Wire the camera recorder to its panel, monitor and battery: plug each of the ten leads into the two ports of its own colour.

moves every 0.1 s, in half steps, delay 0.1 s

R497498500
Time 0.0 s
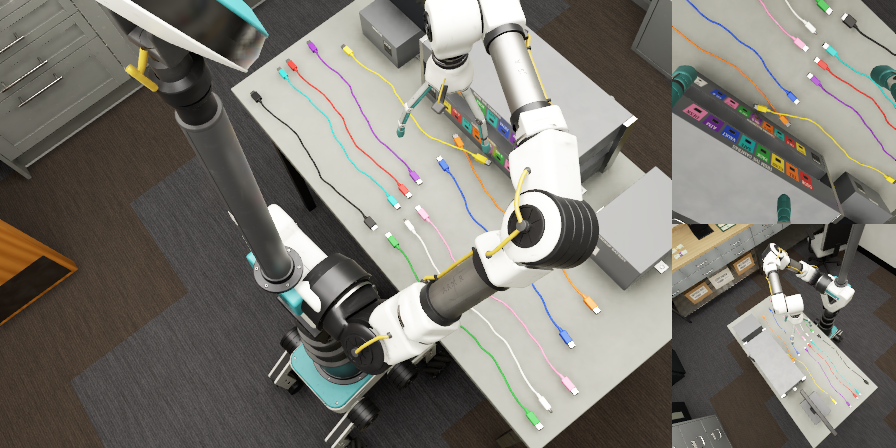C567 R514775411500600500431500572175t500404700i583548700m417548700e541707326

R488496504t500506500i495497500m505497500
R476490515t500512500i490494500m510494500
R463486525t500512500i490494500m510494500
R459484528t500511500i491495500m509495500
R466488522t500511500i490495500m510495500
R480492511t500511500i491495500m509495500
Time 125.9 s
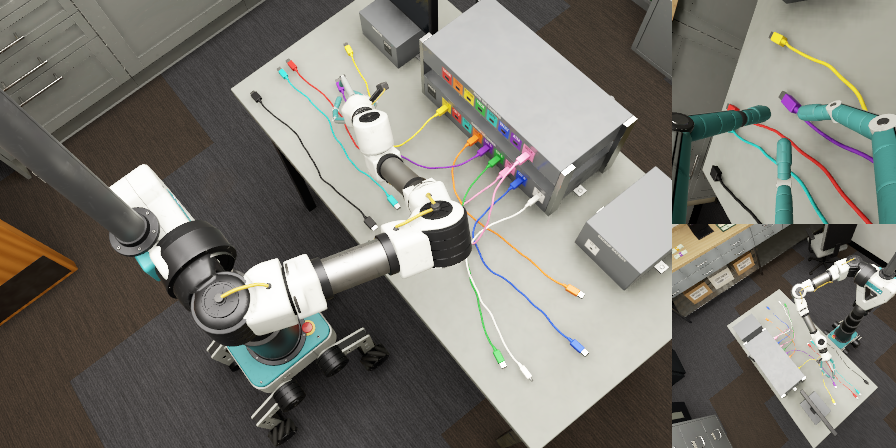C567 R453845477470558575522581446030t500479700i519511699m481511699e506763347

hold
hold
hold
R499498499
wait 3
R492510517
R483524534
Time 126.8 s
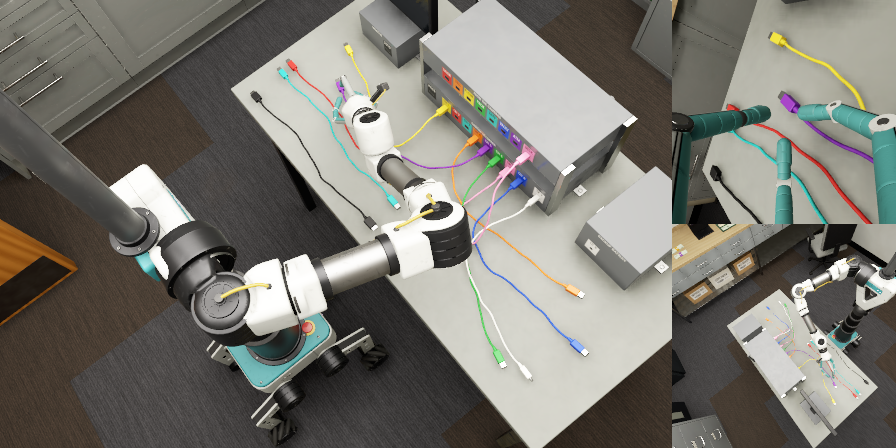C567 R453845477470558575522581446030t500479700i519511699m481511699e506764347

R473542555499502499500
R470552567
R473548561
R479540547t500503500i498499500m502499500
R486524525t500503499i497498499
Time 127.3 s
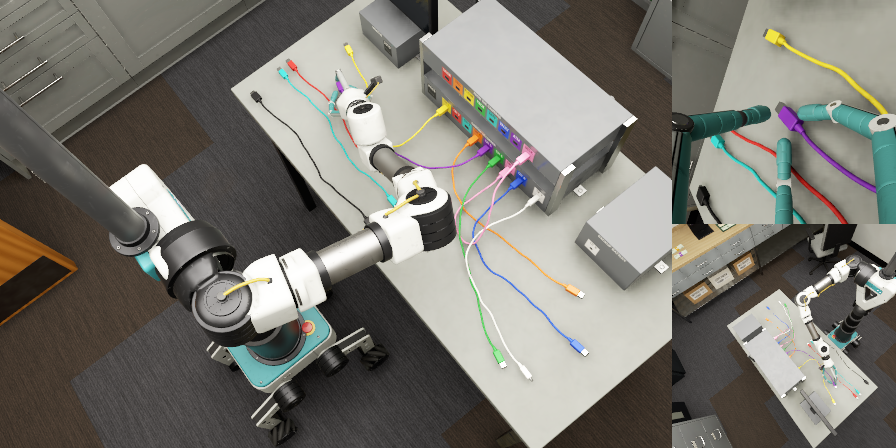C567 R448855489471559575521581445029t500479700i519511699m482511699e499772359

R493514510t500508498i490494497m510494497
Rt500504500i497498500m503498500
Ri498499501m502499501
Rt500502502i503503502m497503502
Rt500504501
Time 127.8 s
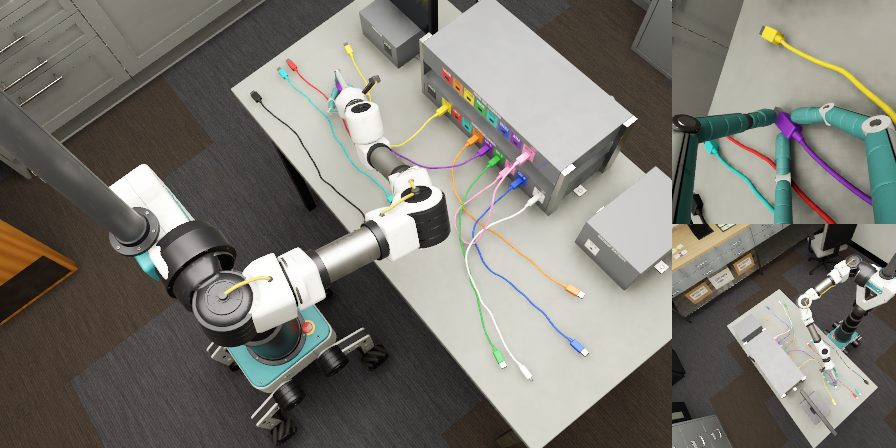C567 R448857491471559575521581445017t500487700i514507699m486507699e498774360

R499500501t500501500i498500500m502500500
Rt500509496i487493496m513493496
Rt500516493i477487491m523488491
Rt500520491i472485487m528485487
Rt500515493
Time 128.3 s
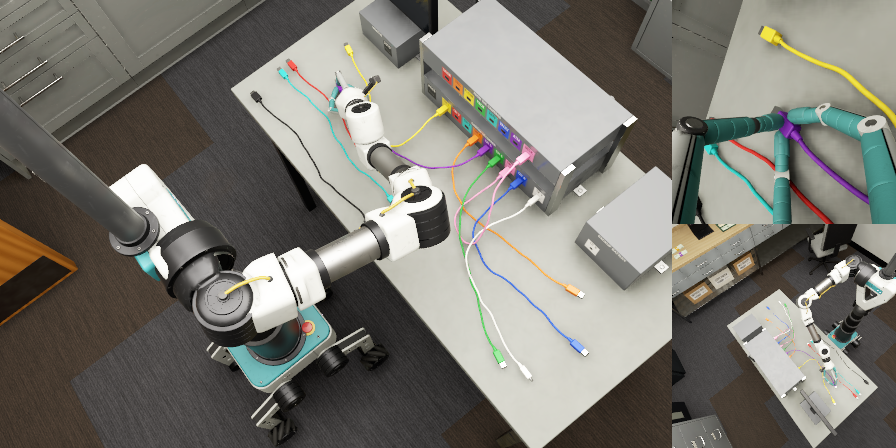C567 R448857491471559575521581445006t500495696i511504698m489504698e498775360

R497496500t500513495i472488487m528487487
R499484499500504500500
R501470496500506500500m528488487
R508450486500514500500
R521436473500520500500
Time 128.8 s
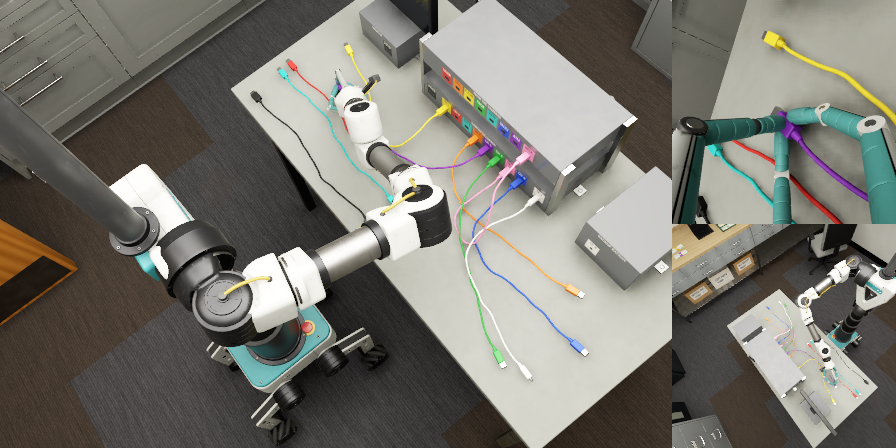C567 R449853490474559576519581444005t500496696i511504698m489504698e499771359

R542428449500528500500
R565430429500536500500t500511496i471489487m529489487e544452422
R580440411500540500500e545464404
R589448402503540500500e539474398
R593448404503538500500e535470394
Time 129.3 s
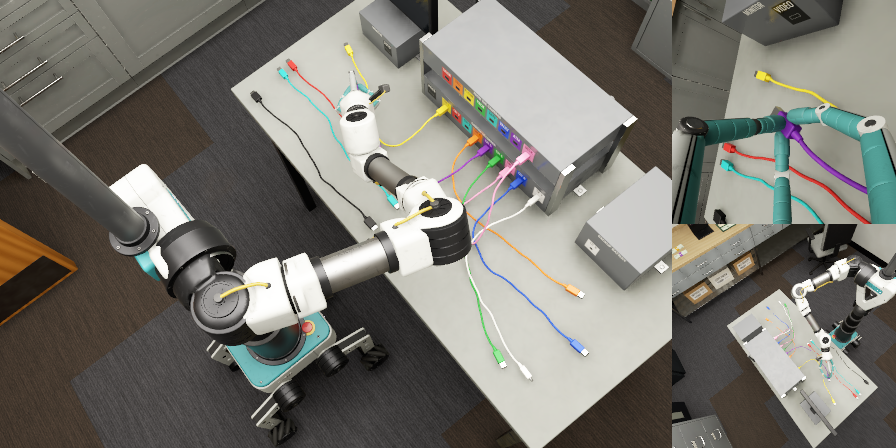C567 R464839475494558581504581442006t500496696i511504698m489504698e508761343

R593448404501538499500e529468394
R592444405500538500500i470490486e522464398
R590442406500538500500e517462401
R590440406500538500500m530490486e511458404
R589438408501538499500
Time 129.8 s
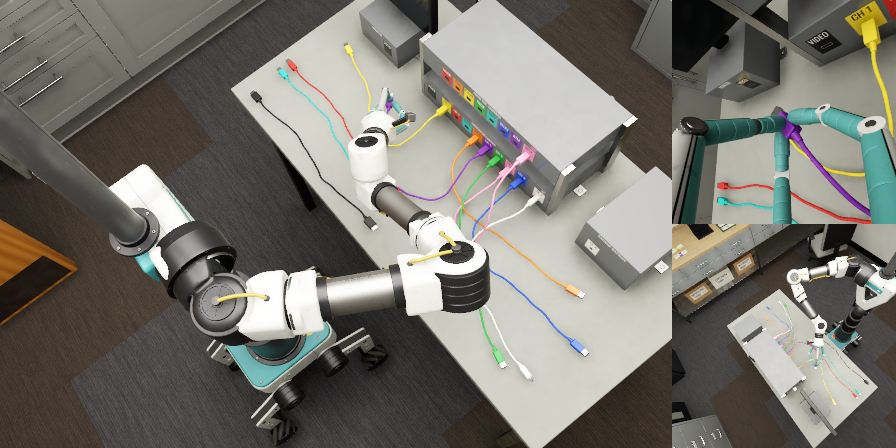C567 R487828454517558580488582444005t500496696i511504698m489504698e513753321

R589438408501538499500
R589440408501538499500
R592442408500540500500
R592446408500540500500t500510497i469490486m531490486e490494405
R594452408500540497500
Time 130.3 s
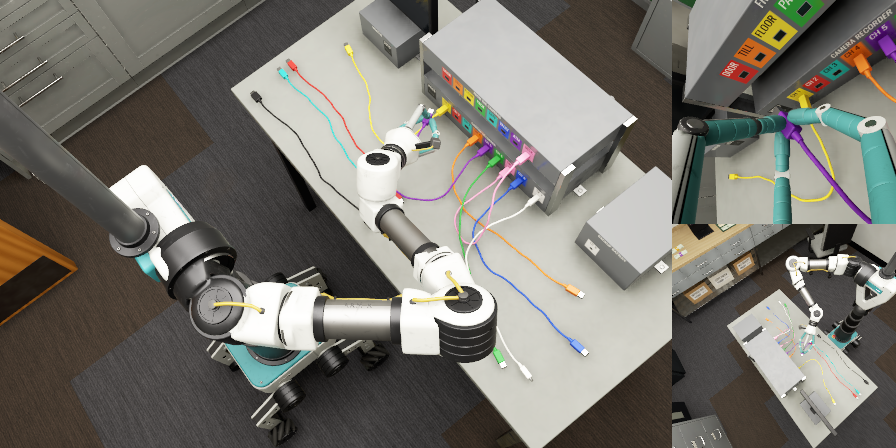C567 R509815433539557572472582451005t500496696i511504698m489504698e512747301

R596460406500540497500
R600468408500540497500m531491486
R602480415501542499500
R596502435501538499500
R586522462500534497500t500509497i469491486
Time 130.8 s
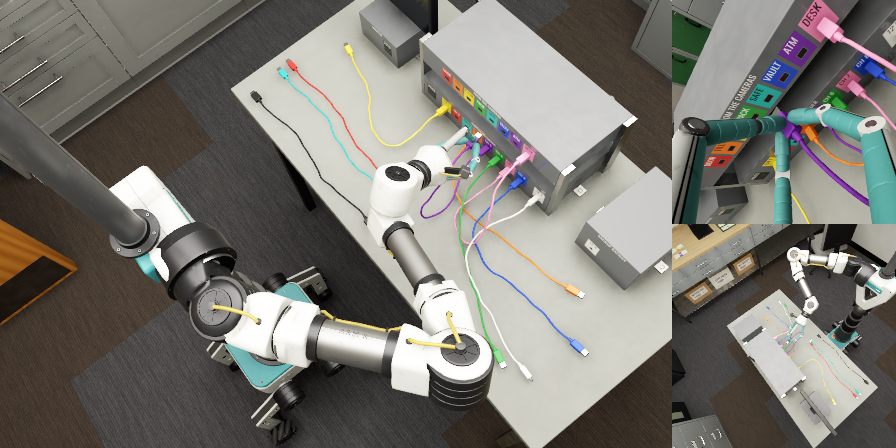C567 R534810412561556557459583462005t500496696i511505699m489505698e509748286

R564534487499524499500
R542534503499516499500
R520522508
R507510504
Rt500508497m531491486
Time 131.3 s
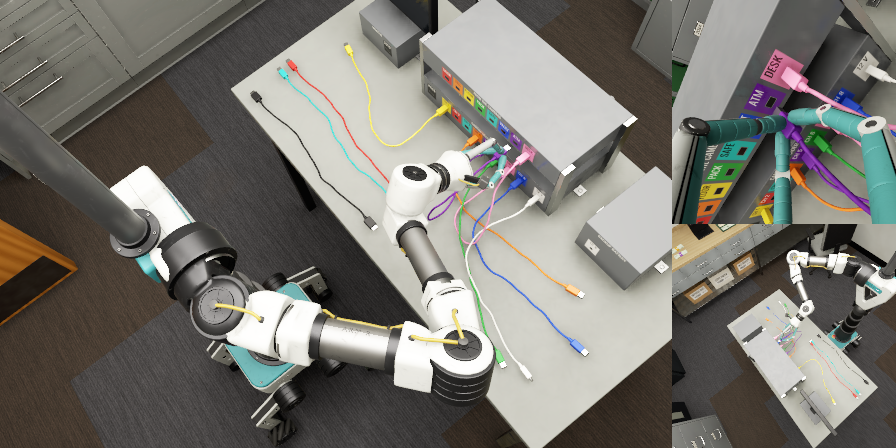C567 R542816412566556551456583466005t500496697i511505699m489505698e510750289

hold
hold
R503496506501502499500
R509496508503502497500t500507498m532492486e501498507
R511496511
R510496510
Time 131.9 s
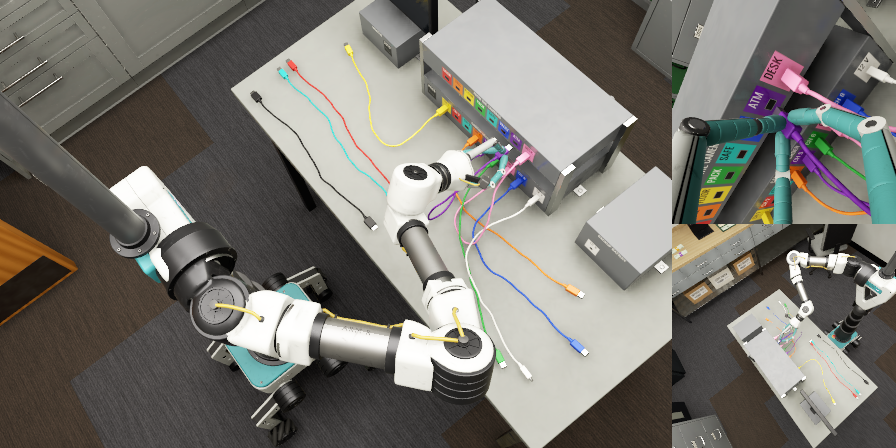C567 R544816412567555550456584467006t500496697i511505699m489505699e510750291

R509496508i468491486
R507496507t500507498
R506496508i468492486
R504496507t500506498
R504498507
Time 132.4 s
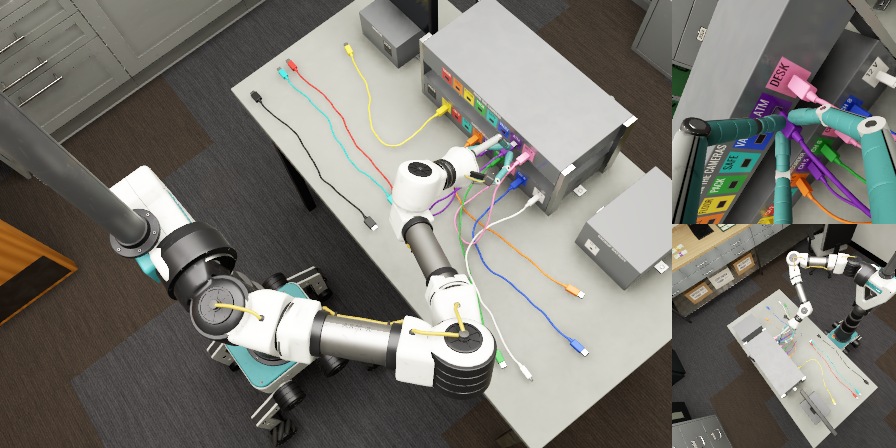C567 R546816414567554551457584467006t500496697i511505699m489505699e511750292

R509498508
R510498510
R513496510
R511496508t500505498i468491485
R513496510
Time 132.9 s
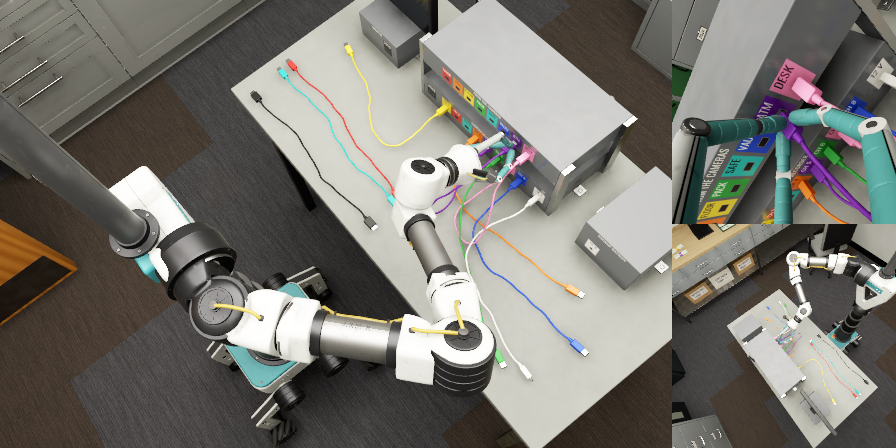C567 R547815415567555551456584467006t500497696i511506699m489506699e511750293

Rt500504499
Rt500503499m533491485
Rt500502500
R510498507500500497500
hold
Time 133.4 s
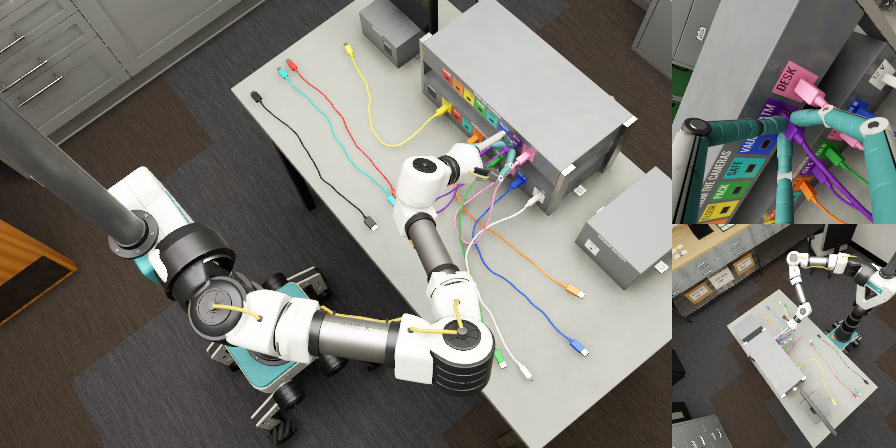C567 R548815415567555551456584467006t500498696i511507698m489508698e511749293

hold
hold
R503500503t500501500i474490489m526490489
R499500501i489497497m510497497
R496502499t500499500i500501500m500501500
R493502499i501501500m499501500
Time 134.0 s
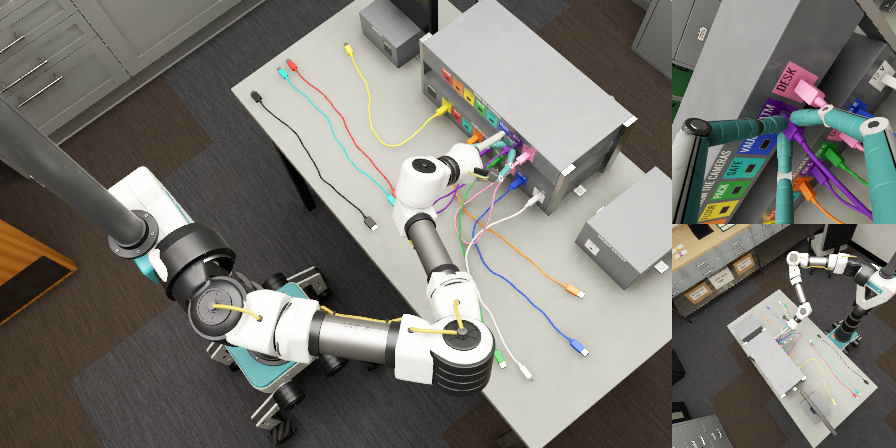C567 R547815415567554551457584467007t500497697i511508699m488508699e511750293

R492502497t500498500i501501500m499501500
R489502494501500499500t500497500i501501500m499501500
R483506489507500490500t500493501i504503500m496503500
R475510483514500483500i501501500m501500500
R470516479518500476500
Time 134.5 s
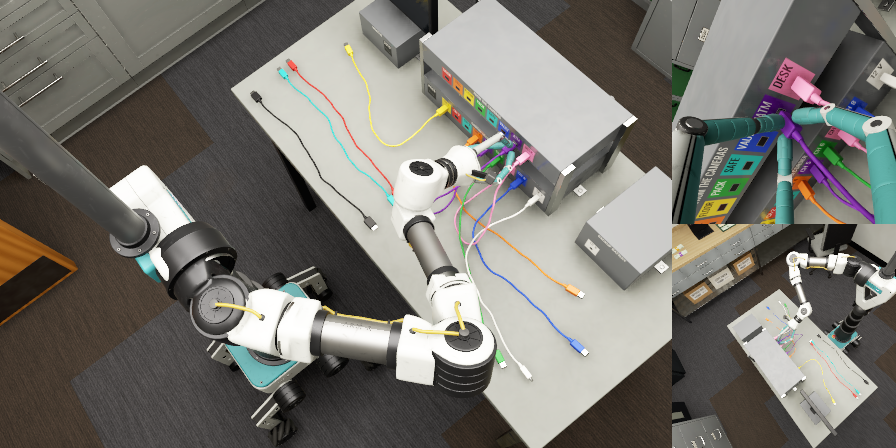C567 R545816414569549552461587470017t500490697i515509699m485510699e510753291

R469516480520500474500t500498502i498499501m503497501
R476512487516500482500t500498501i498499501m502498500
Rt500499501
hold
Rt500501501i498498500m501499501
